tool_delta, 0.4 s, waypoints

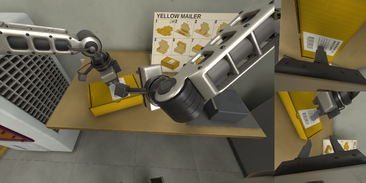R 14 273 270, -26 59 77, -18 -81 56, 60. L -80 358 335, 29 95 9, -33 1 95, 0. Base. Head -6 50. Camera 443, 0 77 64, 100 0 0

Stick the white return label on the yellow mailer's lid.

R500501499500500500500 L502464507500500500500 E500500
